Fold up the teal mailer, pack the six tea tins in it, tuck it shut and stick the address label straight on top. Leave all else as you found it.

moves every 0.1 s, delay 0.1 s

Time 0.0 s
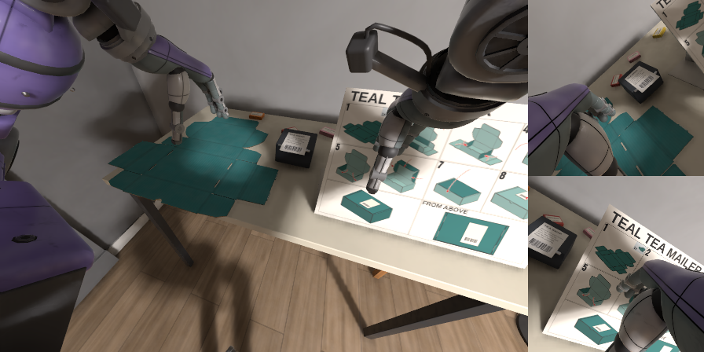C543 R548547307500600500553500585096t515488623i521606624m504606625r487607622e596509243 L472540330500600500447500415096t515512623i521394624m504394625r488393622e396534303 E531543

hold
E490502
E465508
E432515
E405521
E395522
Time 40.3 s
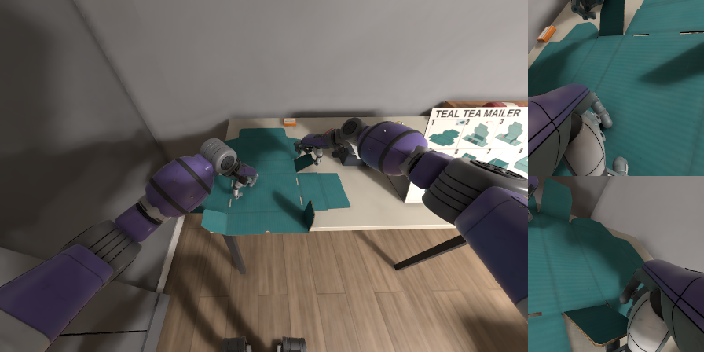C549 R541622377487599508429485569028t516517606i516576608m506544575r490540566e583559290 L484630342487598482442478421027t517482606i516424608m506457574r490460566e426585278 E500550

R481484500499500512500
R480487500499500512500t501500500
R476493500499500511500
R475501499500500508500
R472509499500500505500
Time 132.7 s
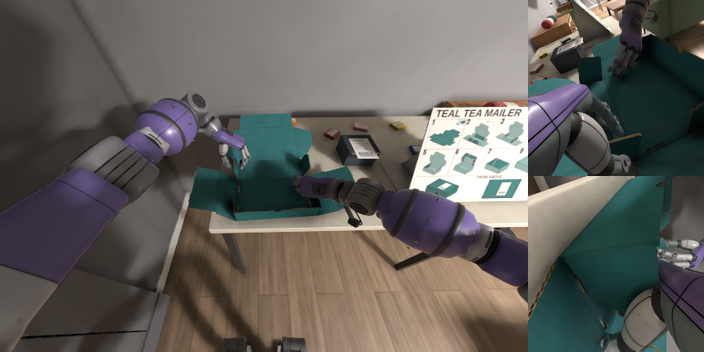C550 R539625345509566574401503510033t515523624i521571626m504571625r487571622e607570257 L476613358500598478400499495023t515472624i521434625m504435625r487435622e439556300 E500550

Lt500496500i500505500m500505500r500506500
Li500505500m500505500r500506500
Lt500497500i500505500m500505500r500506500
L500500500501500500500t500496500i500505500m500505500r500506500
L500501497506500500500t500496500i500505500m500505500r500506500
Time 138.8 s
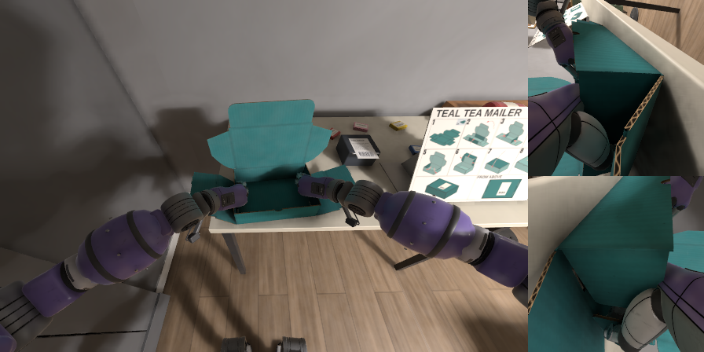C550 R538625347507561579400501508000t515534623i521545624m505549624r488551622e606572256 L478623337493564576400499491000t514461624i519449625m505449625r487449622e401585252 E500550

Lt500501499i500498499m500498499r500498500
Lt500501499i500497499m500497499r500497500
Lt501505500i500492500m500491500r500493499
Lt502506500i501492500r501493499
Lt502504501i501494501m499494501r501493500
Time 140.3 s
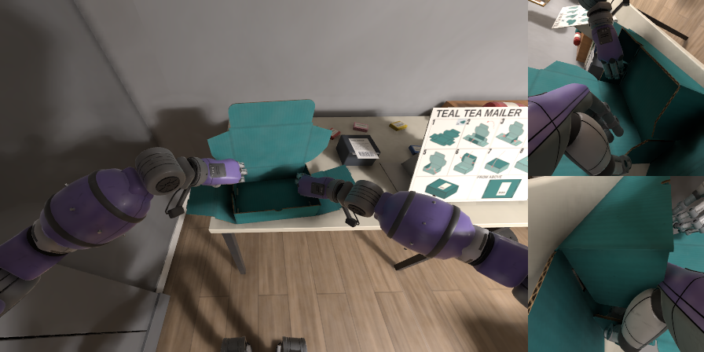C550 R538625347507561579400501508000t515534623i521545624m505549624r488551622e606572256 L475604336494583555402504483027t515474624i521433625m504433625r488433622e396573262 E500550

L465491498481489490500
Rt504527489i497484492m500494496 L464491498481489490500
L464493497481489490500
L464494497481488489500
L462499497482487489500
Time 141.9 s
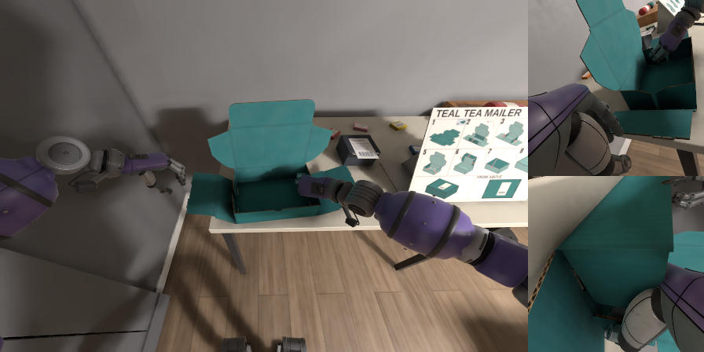C550 R538625347507561579400501508000t515534623i521545624m505549623r488551621e606572256 L436603329524597498427516433026t515473624i521433625m504433625r488433622e381558247 E500550

hold
hold
L500502501
R503508501 L500515500
R502508501 L501529498
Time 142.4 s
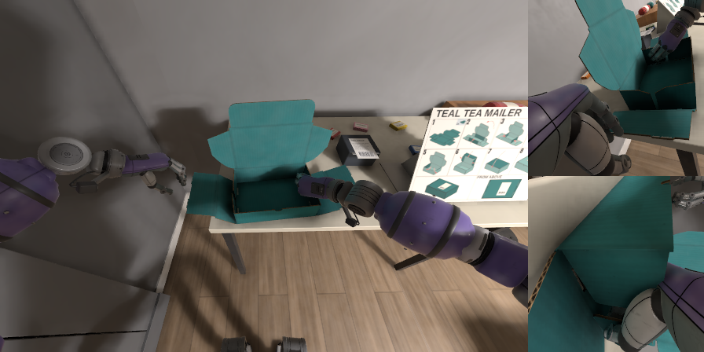C550 R538625347507561579400501508000t515534623i521545624m505549623r488551621e606572256 L437603329523597498427516434026t515473624i521433625m504433625r488433622e381558247 E500550

L504529499
R501508501503500500500 L507518500t500503500i500497500m500497500r500497500
Rt505527489 L510502502501501500500
R501508501 L513491501502504500500i500496500r500497500
L516484501503507500500t500505500i500492500m500494500r500495500
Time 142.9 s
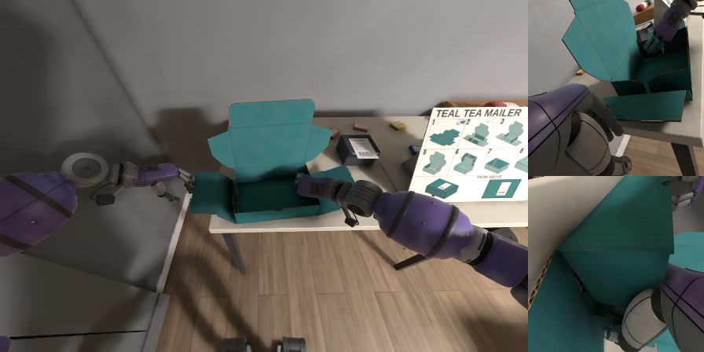C549 R538625347507561579400501508000t515534623i521545624m505549623r488550621e606572257 L439612329524597498427517434029t515475624i521432625m504431625r488430622e383563247 E500550

L518482502504509501500t500503500i500494500m500496500r500498500
L520483503505512502500t500507500i500489500m500492500r500493500
L523484505507515503500i500491500r500495500
L525485507507516505500i500497500m500496500
L527488508507516507500i500502500m500499500
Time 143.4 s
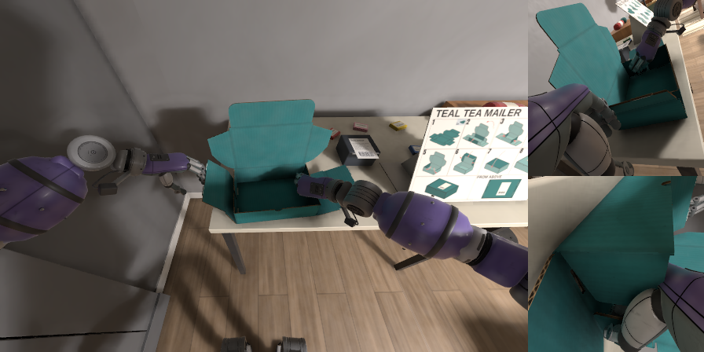C549 R538625347507561579400501508000t515534623i521545624m505548623r488550621e606572257 L450603330521598504414520453047t515483624i521420625m504422625r488423622e385564252 E500550

L529490508507517509500
L530492508506517509500m500501500
L530495508504515510500
L527497507503513510500
L518499504502508507500
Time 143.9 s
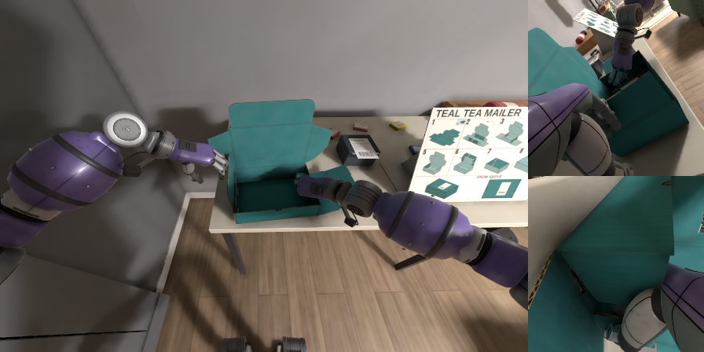C549 R538625347507561579400502508000t515534623i521545624m505548623r488550621e606572257 L464599334507599510402509481046t515484624i521423625m504423625r488422622e395567267 E500550

hold
Lm501499500
L500500501
hold
hold
hold
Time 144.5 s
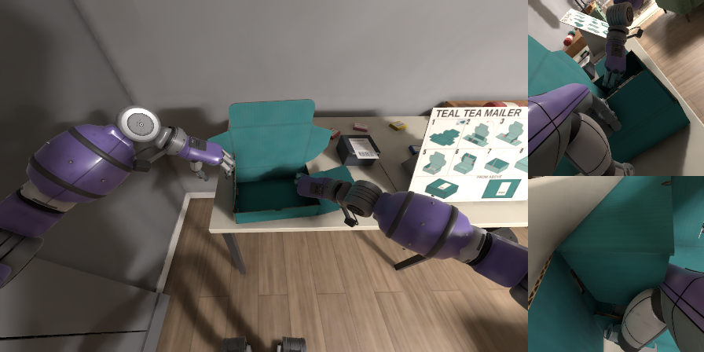C549 R538625347507561579400501508000t515534623i521545624m505548623r488550621e606572257 L466598334503599511401505486046t515484624i521423625m505423625r488422622e398567271 E500550

L500500502
hold
Lm499499499
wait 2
L511502502501504503500
L522504504502507505500m500498501e514499517
L526508505502507505500
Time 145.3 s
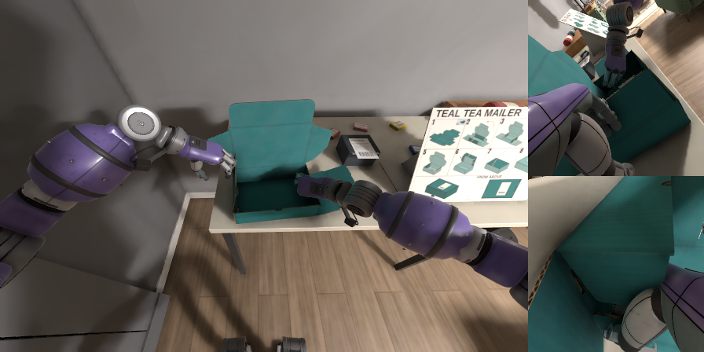C549 R538625347507561579400502508000t515534623i521545624m505548623r488550621e606572257 L468598335503599511401504487046t515484624i521423625m504423624r488422622e399567273 E500550

L523511504501504504500
L519516503
L515520502
L510524502
L506524501t500498500i500498501m500503500r500502500
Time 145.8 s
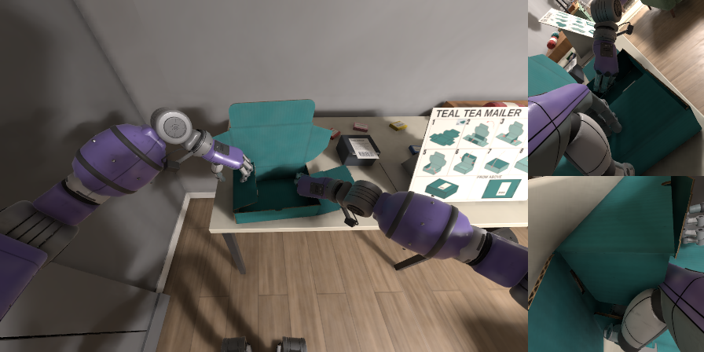C549 R538625347507561579400501508000t515534623i521545624m505548623r488550621e606572257 L478604336498599513400499494045t515484624i521427625m504421625r488422622e407570278 E500550

L501523500t500497500i500500501m500501500
L498523500t500490499i500504500m500503499r500506500
L495519500t501481496i500511498m500505499
L495516500t501484497r500505500
L495512500t500494499i500506499m500504500r500504500
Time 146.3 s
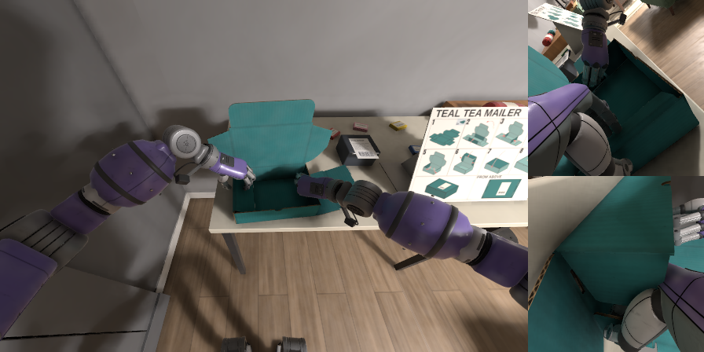C549 R538625347507561579400501508000t515534623i521545624m505548623r488550621e606572257 L479614336498599513400499494038t515478624i521428625m504424625r488426622e408574276 E500550

L496510500i500505500m500502500r500505500
L497508500t500499500i500505500m500503500r500505500
L498507500t500496500m500503500
Li500505500m500503500r500503500
Lt500494499i500506499m500503500r500503500
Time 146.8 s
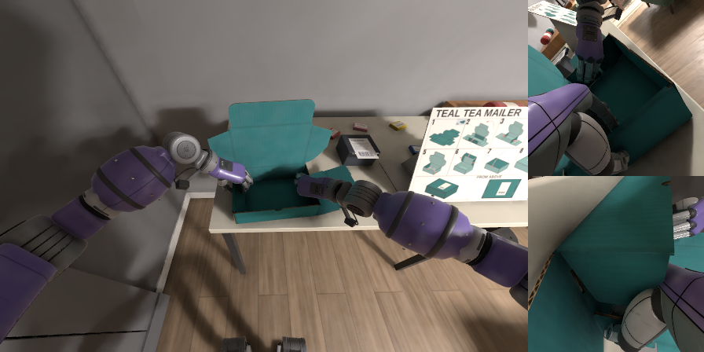C549 R538625347507561579400501508000t515534623i521545624m505548623r488550621e606572257 L478618336498599513400499494021t516468622i521435624m504430624r488434622e408575275 E500550

Lt501493498i500507498m500504499r500503500
Lt501491498i500509498m500504499r500503500
L499503501501500500500t501490497
L499505501507500501500t501489497i500510498m500502500
L499508501515500502500m500502500r500502500
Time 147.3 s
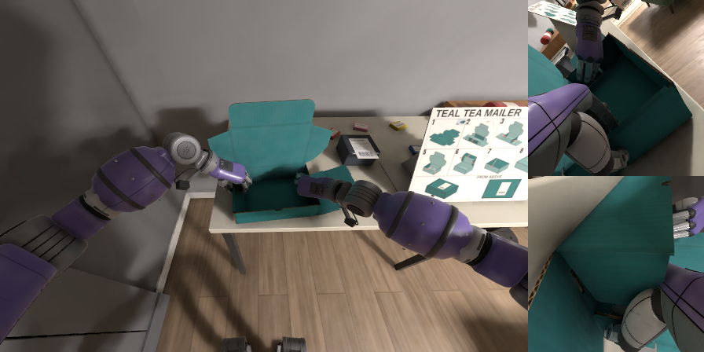C549 R538625347507561579400501508000t515534623i521545624m505548623r488550621e606572257 L478618336498599514400499494016t516466623i521436625m504435624r488438622e408575275 E500550

L499510502519500503500t500493498i500507498m500501500
L499513503520500503500t499496499i500505499m500499500
L499514504520500503500t499499500i500504500m500498501
L499513504520500503500t499500500i500503500
L499512504520500503500t499500500m500498501
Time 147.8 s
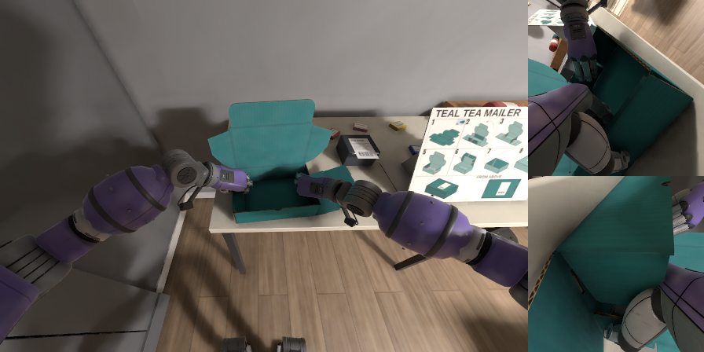C549 R538625347507561579400501508000t515534623i521546624m505548623r488550621e606572257 L479620337496590544400498494019t516469623i521435625m504435624r488439622e404578267 E500550

L499511503518500503500t500496499m500499500
L497507503512500502500t501485496i499510497m500503499
L496504502t503474491i499517495m500506498
L495503502t503472490i499519494m500507498
L495503502t503473489i499521493r500501500
